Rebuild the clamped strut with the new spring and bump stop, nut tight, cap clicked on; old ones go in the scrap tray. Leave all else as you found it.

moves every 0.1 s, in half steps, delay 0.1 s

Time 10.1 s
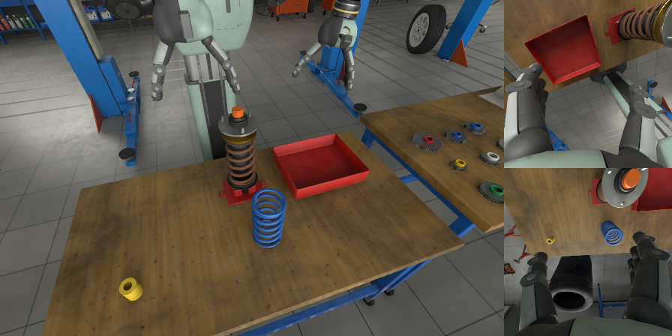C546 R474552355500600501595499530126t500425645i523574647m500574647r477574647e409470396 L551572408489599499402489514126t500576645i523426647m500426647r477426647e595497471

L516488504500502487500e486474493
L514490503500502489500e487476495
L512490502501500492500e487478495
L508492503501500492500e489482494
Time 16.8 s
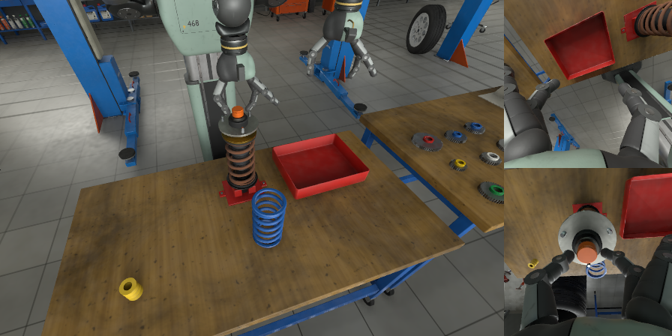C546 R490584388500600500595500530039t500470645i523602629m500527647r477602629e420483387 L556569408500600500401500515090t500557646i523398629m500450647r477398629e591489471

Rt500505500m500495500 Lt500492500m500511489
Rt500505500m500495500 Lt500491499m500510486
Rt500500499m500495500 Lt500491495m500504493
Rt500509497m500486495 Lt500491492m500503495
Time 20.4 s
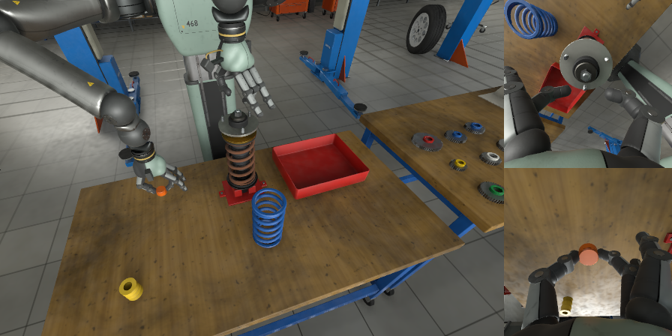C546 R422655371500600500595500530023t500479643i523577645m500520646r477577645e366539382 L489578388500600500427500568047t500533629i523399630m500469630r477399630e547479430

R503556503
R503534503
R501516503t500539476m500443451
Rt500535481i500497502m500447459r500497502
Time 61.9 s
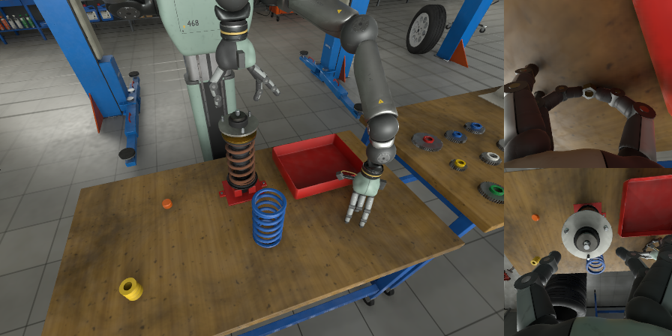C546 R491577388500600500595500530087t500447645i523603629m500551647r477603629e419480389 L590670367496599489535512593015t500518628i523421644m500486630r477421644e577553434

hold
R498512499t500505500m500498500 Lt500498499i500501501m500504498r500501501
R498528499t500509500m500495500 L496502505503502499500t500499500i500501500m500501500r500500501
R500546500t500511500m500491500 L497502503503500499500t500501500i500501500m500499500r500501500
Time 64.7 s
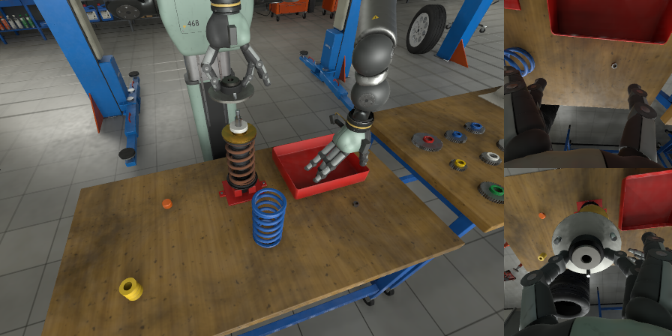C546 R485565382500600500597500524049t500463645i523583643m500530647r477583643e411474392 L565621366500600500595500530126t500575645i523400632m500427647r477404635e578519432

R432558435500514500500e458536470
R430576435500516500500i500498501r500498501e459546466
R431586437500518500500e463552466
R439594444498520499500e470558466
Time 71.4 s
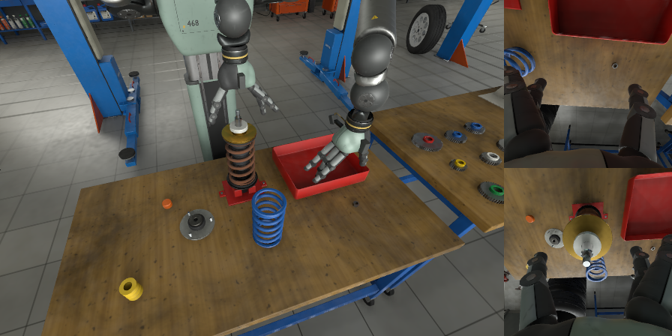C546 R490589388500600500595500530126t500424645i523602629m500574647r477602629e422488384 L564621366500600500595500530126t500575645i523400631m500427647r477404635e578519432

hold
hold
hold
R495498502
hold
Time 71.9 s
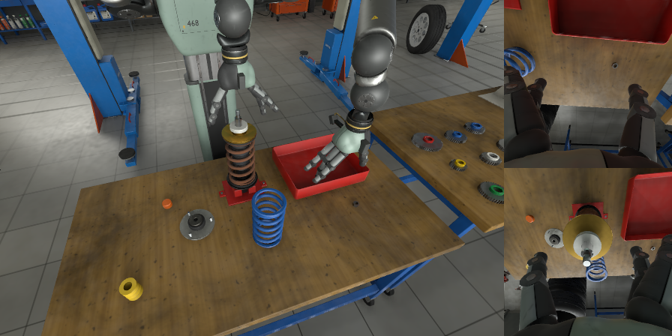C546 R490589388500600500595500530126t500424645i523602629m500574647r477602629e422488384 L564621365500600500595500530126t500575645i523400631m500427647r477404635e578519432

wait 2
Ri500499501r500499501
Ri500492506r500492506
Ri500482512r500482512
Ri500476515r500476515
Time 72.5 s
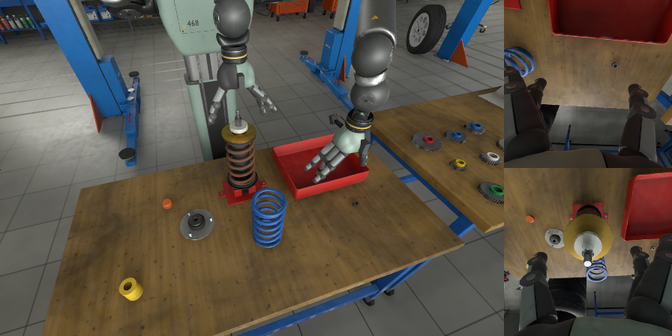C546 R490589388500600500595500530126t500424645i523598633m500574647r477598633e421488384 L564621365500600500595500530126t500575645i523400631m500427647r477404635e578519432

Ri500480511r500480511
hold
hold
hold
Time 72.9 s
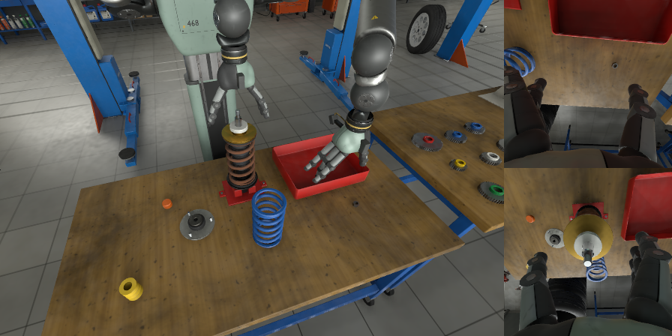C546 R490589388500600500595500530126t500424645i523575646m500574647r477575646e421488384 L564621365500600500595500530126t500575645i523400631m500427647r477404635e578519432

hold
R499512502t500504500i500496500m500496500r500496500
R502528501t500505500i500494500m500495500r500494500
R502546501t500505500i500495500m500496500r500495500
R500556500t500502500i500499500m500499500r500499500
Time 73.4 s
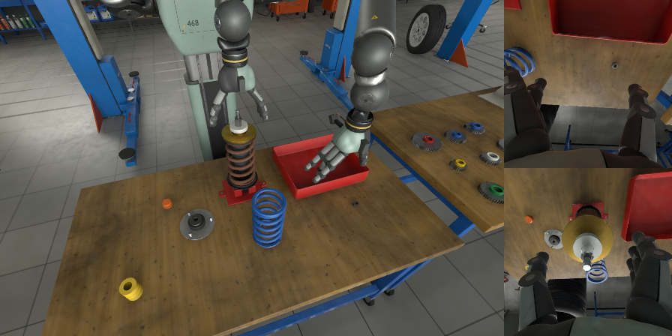C546 R491593388500600500595500530123t500429645i523570647m500570647r477570647e423491383 L564621366500600500595500530126t500575645i523400631m500427647r477404635e578519432

R497548501t500509502i500496501m500496501r500496501
R497532501t500500499i500499500m500501500r500499500
R497514501t500506502i500495501m500497501r500495501
Rt500497499i500501500m500500499r500501500
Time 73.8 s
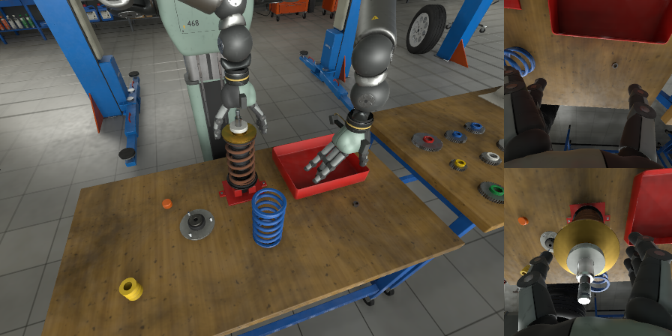C546 R491602388500600500595500530117t500434646i523567647m500568647r477567647e425496381 L564621365500600500595500530126t500575645i523400631m500427647r477404635e578519432

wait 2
Rt500500499i500499499m500500499r500499499
Rt500504500i500495500m500496500r500495500
Rt500508500i500492500m500492500r500492500
Rt500510500i500491500m500490500r500491500
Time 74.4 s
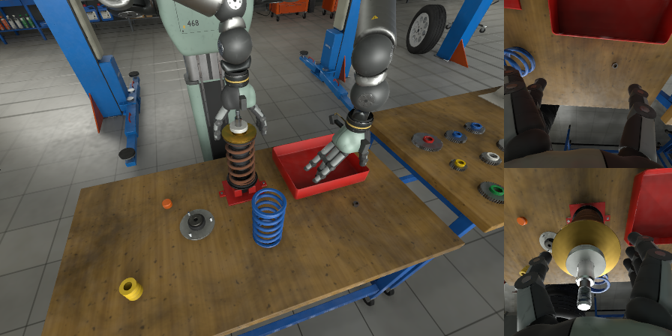C546 R491603388500600500595500530116t500433645i523565647m500566646r477565647e425496381 L564621365500600500595500530126t500575645i523400631m500427647r477404635e578519432

Rt500509500i500490500m500489500r500490500
Rt500497500i500489500m500489500r500489500
Rt500494500i500489500m500500501r500489500
Ri500489500r500489500
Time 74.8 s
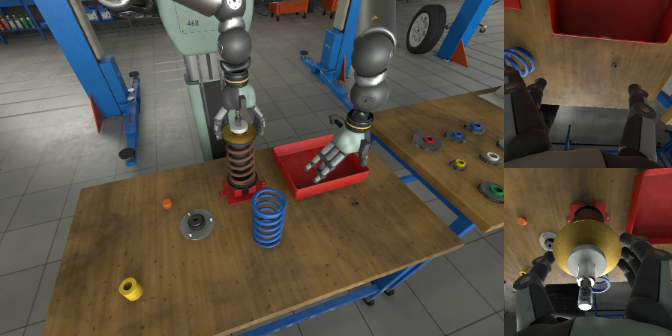C546 R491603388500600500595500530102t500437645i523552647m500556646r477552647e425496381 L564621365500600500595500530126t500575645i523400631m500427647r477404635e578519432

Rt500508501i500499500m500495501r500499500
Rt500519501i500497500m500490500r500497500
Rt500525501i500493500m500487500r500494500
Rt500521501i500490500m500488500r500491500
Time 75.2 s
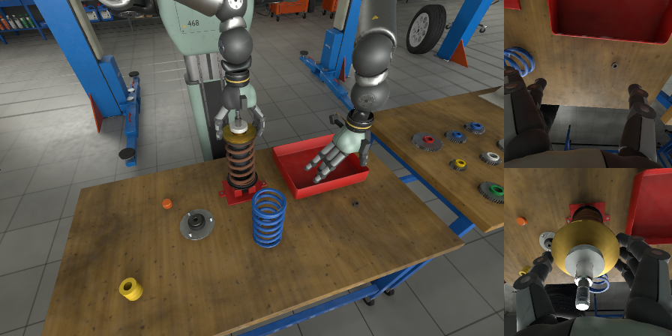C546 R491603388500600500595500530100t500437645i523550647m500555647r477549647e425496381 L564621366500600500595500530126t500575645i523400631m500427647r477404635e578519432

Rt500523501i500485500m500482500r500486500
hold
Rt500523500
hold
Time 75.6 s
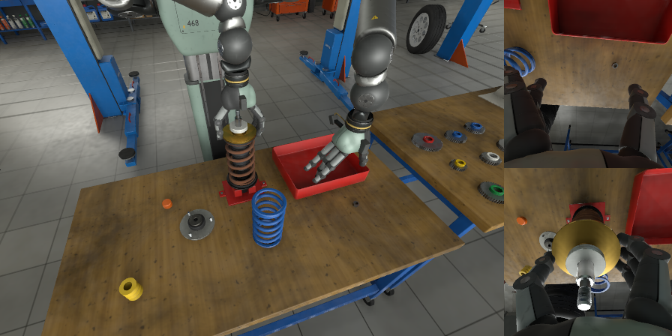C546 R491603388500600500595500530098t500439645i523549647m500554647r477548647e425496381 L564621365500600500595500530126t500575645i523400631m500427647r477404635e578519432

hold
hold
hold
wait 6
R497488503
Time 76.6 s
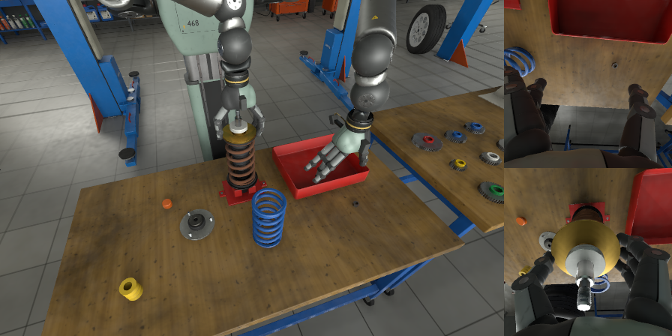C546 R491603388500600500595500530098t500439645i523549647m500554647r477548647e425496381 L564621365500600500595500530126t500575645i523399631m500427647r477404635e578519432

R497474503e499482508
R497452501e493470513
R497428503500500500500e488460517
R497402503e481448523
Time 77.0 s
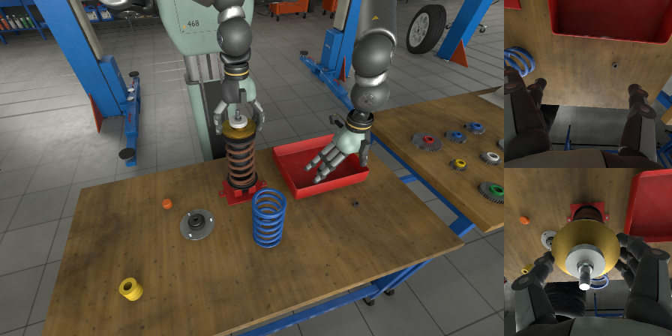C546 R491594388500600500595500530098t500439645i523549647m500554647r477548647e423490383 L564621365500600500595500530126t500575645i523399631m500427647r477404635e578518432

R497386501e479442529 L495496502
R494388498500504500500e478448531 L487488506
R488400492500508500500m500485500r500490499e477456528 L476478508
R475434480502508501500e473472516 L455460514
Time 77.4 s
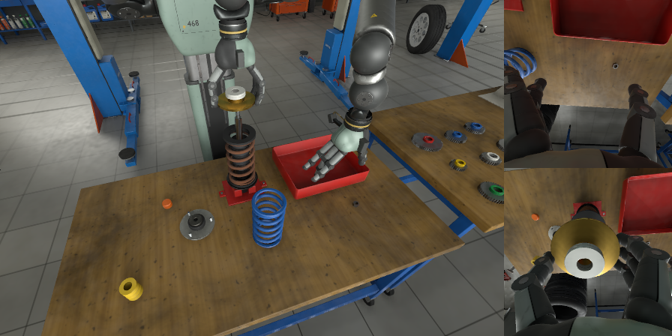C546 R490572387500600500596500527097t500439645i523549647m500554647r477547647e417479389 L562619366500600500595500530126t500575645i523399631m500427647r477404635e578517433

R463466468500508500500e467488503 L434442519
R447500451500510500500e459506490 L415428523e487456500
R434528440500512500500e454522481 L408420526e480450497
R427554431500516500500e452536474 L403416527e470436496
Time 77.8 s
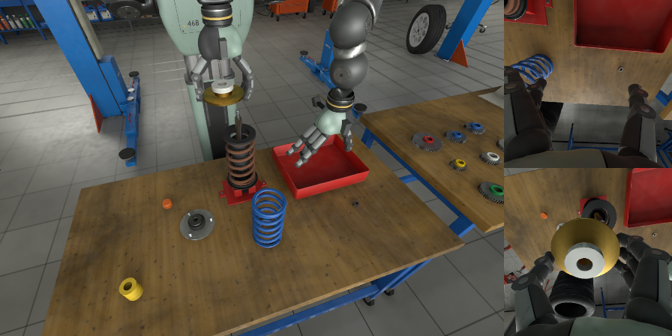C546 R482570379500600500598500522097t500439645i523549647m500554647r477547647e411478389 L548607370500600499595500530126t500575645i523399631m500427647r477404635e577511434

R424570428500518500500e453544472 L403416527e463434495
R430582435500520500500e460550471 L407418528e455430495
R437590444498520499500e468558470 L409420529e453432496
R447600451497520501500e479564469 L409418529e447430500
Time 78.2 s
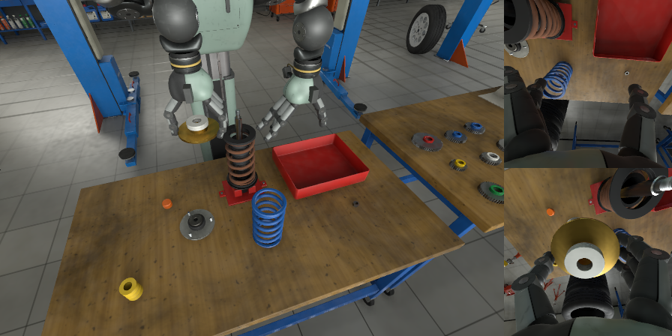C546 R465589362501600501600499506097t500439645i523549647m500554647r477547647e398490382 L525587376500600500595500530126t500575645i523399631m500427647r477404635e568493433

R453610458497522501500e489568471 L406420530e445438499
R463616466498522499500e497572473 L403424529e441444500
R470618472500522500500e502576475 L402432531e436446500
R476620479500520500500e509580476 L404452529e438460495
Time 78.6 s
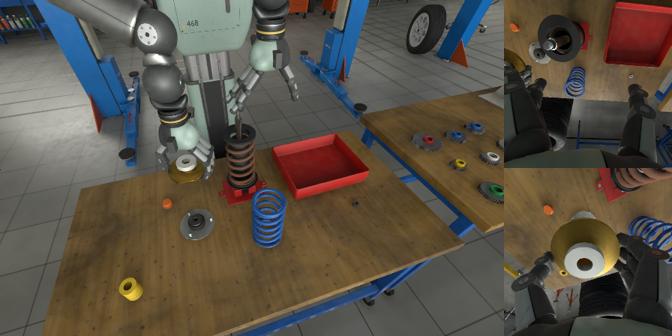C546 R457615354500600501599500489097t500439645i523549647m500554647r477547647e396505376 L504571382500600500595500530126t500575645i523399631m500427647r477404635e555479434

R483622483498520499500e504598478 L411478528
R489624490498518499500 L432522523
R494620494498516499500 L459560515
R499608497498512499500 L482584508
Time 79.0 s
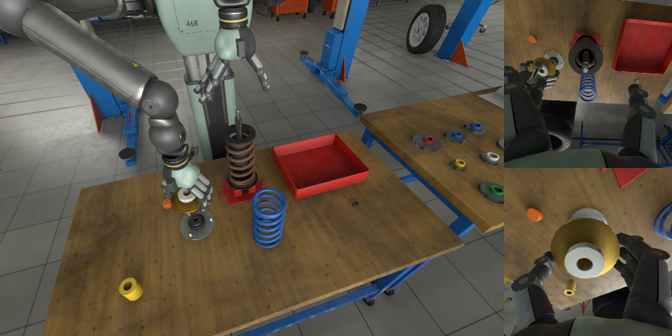C546 R453639351500600501597500477097t500439645i523549647m500554647r477547647e397521373 L490572386501600500595499530126t500575645i523399631m500427647r477404635e548478432

R504590501498510499500 L497588503
R504566501e512564502 L502566505e498536476
R501546504 L502540507
R499528504 L501518504
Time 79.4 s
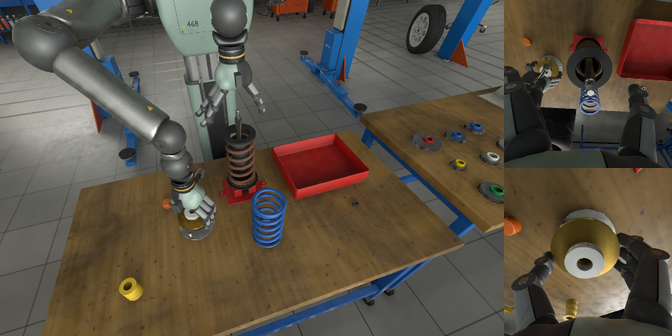C546 R453658350500600500596500471097t500439645i523549647m500554647r477547647e400537372 L489589387500600500595500530126t500575645i523399631m500427647r477404635e547487424

R501514503
L501498503
hold
hold
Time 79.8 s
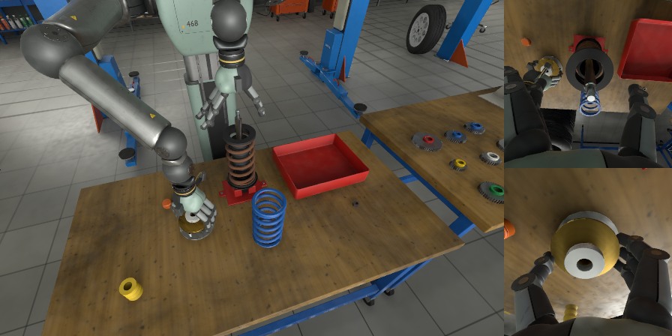C546 R453662350500600500596500471097t500438644i523549647m500553647r477547647e401541373 L488590387500600500595500530126t500575645i523399631m500427647r477404635e547488424

R501498503
hold
L503498503
hold
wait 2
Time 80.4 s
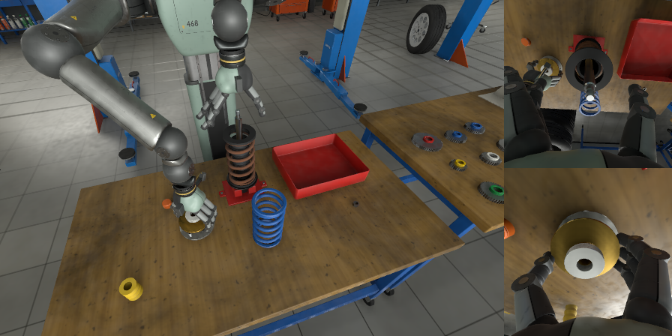C546 R453662350500600500596500471097t500438644i523549647m500553647r477547647e401541373 L489590387500600500595500530126t500575645i523399631m500427647r477404635e547488424

Lr500494495
Li500501501r500497498
Li500510508m500499500r500507505
Lt500501500i500520513r500519511
Li500524513r500521512
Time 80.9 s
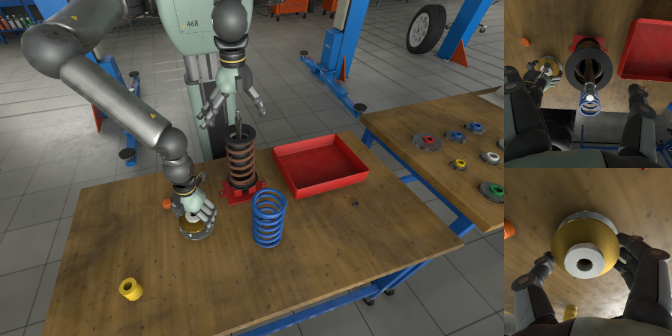C546 R453662350500600500596500471097t500438644i523549647m500553647r477547647e401541373 L489590387500600500595500530126t500575645i523404635m500426647r477406636e547488424

Lr500516508
Li500509504
hold
hold
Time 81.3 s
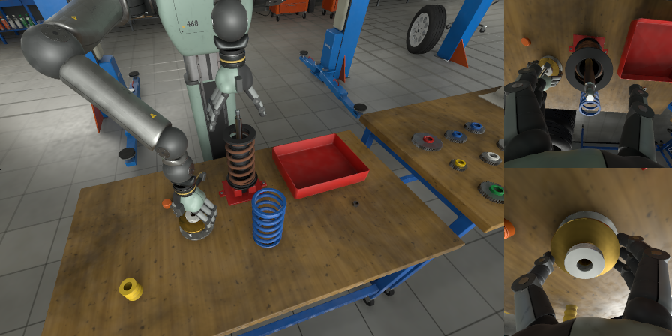C546 R453662350500600500596500471097t500438644i523549647m500553647r477547647e401541373 L489590387500600500595500530126t500576645i523425646m500426647r477424646e547488424

L501512503t500498500i500502500m500502500r500503500
L501526503t500495500i500505500m500505500r500506500
L499544502499500502500m500505500
L499554502t500496500i500504500
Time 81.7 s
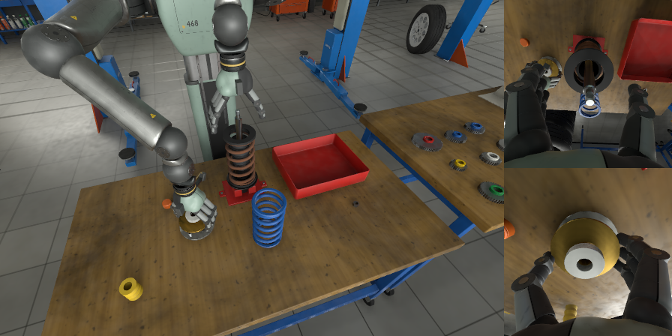C546 R453662350500600500596500471097t500439644i523549647m500553647r477547647e401541373 L489594387500600500595500530125t500572646i523430647m500430647r477430647e547492422

L501546503i500501500m500501500
L501530503t500491502i500504501m500505501r500504501
Rt500525501i500487499m500485500 L501514504t500500499i500500499m500501500r500501500
L501504504t500495502i500503501m500503501r500503501
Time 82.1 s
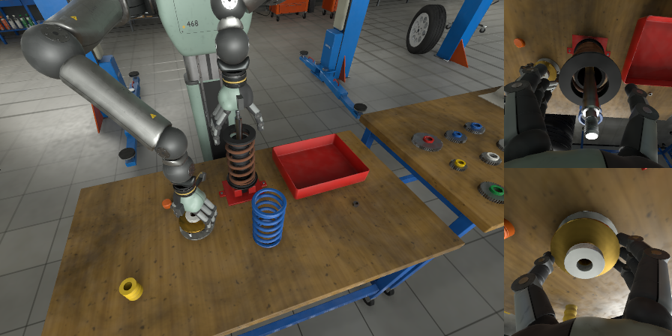C546 R453662350500600500596500471097t500438644i523549647m500553647r477547647e401541373 L489603386499600500595501530118t500568646i523432647m500433647r477432647e547496420

Lt500503498i500499499m500498499r500499499
Lt500503499
R501502503t500519502i500490500m500488501r500493500 Lt500502498i500500499m500500499r500499499
Rt500506501i500497500m500496500r500498500 L502500501t500497499i500504500m500504500r500504500
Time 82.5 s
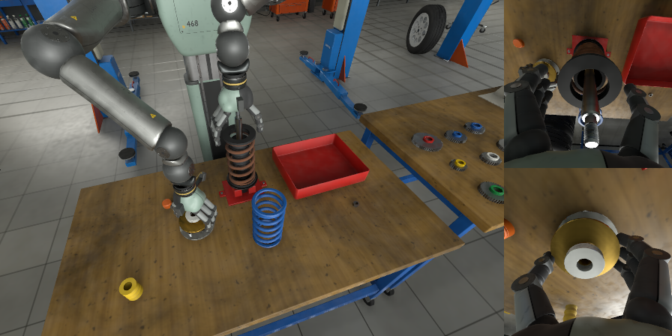C546 R453662350500600500596500471097t500439644i523549647m500553647r477547647e401541373 L489603387499600500595501530118t500568645i523433647m500433647r477433647e547497419

R501500503500498500500t500499500i500501500m500501500r500501500 Lt500493500i500507500m500508500r500507500
L500500500t500490500i500510500m500510500r500510500
R499498502500502500500i500501500m500501500r500501500 Lt500490500i500511500m500511500r500511500
R499498502500502500500t500499500i500501500m500501500r500501500 Lt500492500i500511500m500511500r500511500
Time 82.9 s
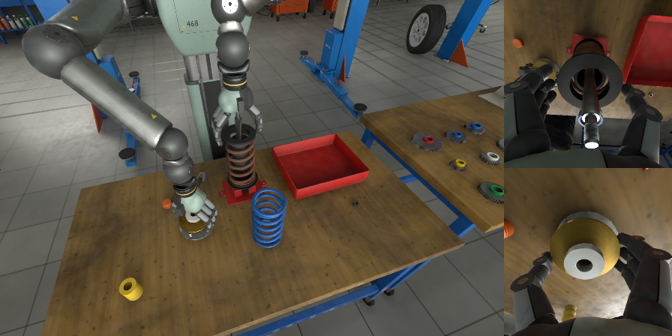C546 R453662350500600500596500471101t500436644i523550646m500555647r477548647e401541373 L489604386499600500595501530099t500560645i523444647m500444647r477443647e547497419

R499498502500498500500t500498500i500503500m500503500r500503500 Lt500506500i500511500m500511500r500511500
Rt500496500i500509500m500506500r500508500 Li500511500m500499500r500511500
R501494503500502500500t500495500i500511500m500509500r500514500 Lt500499500i500500501m500501500r500499500
R501482503t500495500i500512500m500511500r500515500 Lt500492500i500499500m500501500r500498500
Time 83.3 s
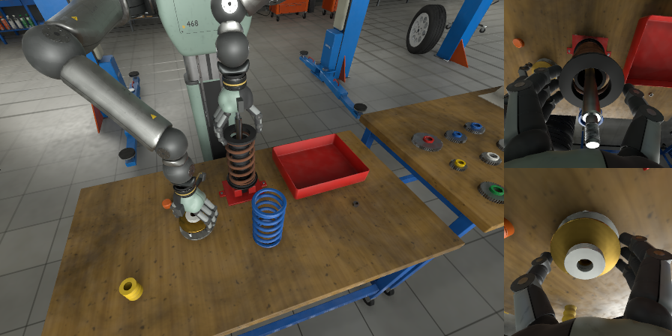C546 R453662350500600500596500471111t500433644i523558647m500561647r477556647e401541373 L488604386499600500595501530100t500565645i523454647m500447646r477454647e547497419

R499468502t500497501i500509500r500511500 Lt500488501i500501500m500504500r500499500
R499450502t500500501m500503500 Lt500489501i500503500m500506501r500503500
R501438504498498499500m500499500 Lt500491501i500504500m500507501
R501442503494482500500e490458499 Lt500488501i500508500m500511500r500507500
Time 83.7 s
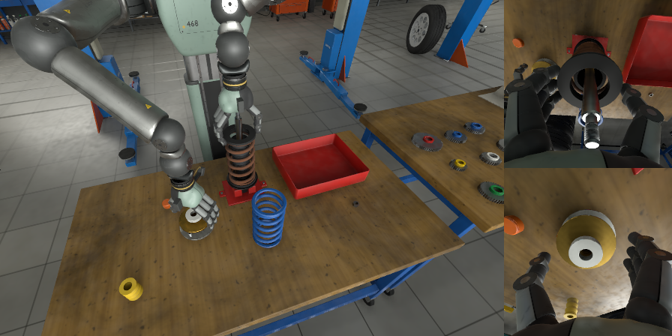C546 R453654350500600500596500471120t500431645i523567647m500568647r477567647e399537372 L489604386499600500595501530096t500560645i523452647m500447646r477452647e547497419

R499454502489464502500e492468499
R498456499480442503500e480476501 L501490503e499490504
R496454494474424501500 L501476503
R494454492472412496500e438476512 L499454504
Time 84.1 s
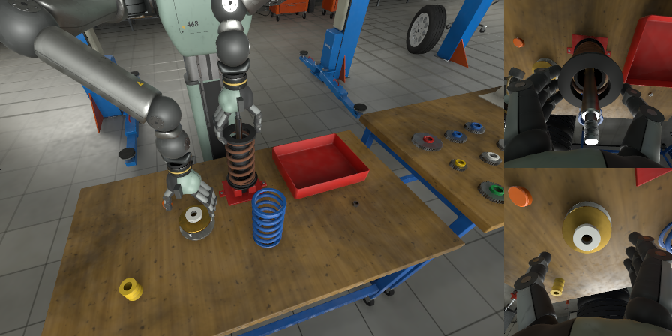C546 R453644349501599488600499504118t500431645i523567647m500567647r477567647e394530372 L489602386499600500595501530095t500561645i523453647m500448646r477453647e547496420

R491460490472410490500e415490518 L499434504
R490462488474408484500e401488528 L501408503
R489460483475408480500 L500390500
R489468483480410478500 L501396503500500500500
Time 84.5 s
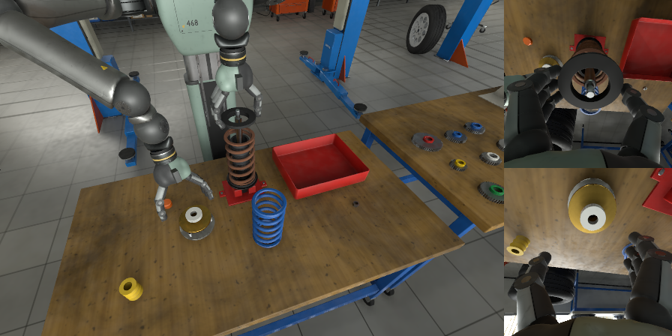C546 R451634346526593475570499571118t500431645i523567647m500567647r477567647e372524379 L489584386499600500595501530095t500561645i523453647m500448646r477453647e548485426

R492464476484408473500e412512543 L507404498
R490466473487408470500e437528535 L522434493
R490466469492410469500e474524514 L539464486
R489466466496416471500 L559498477
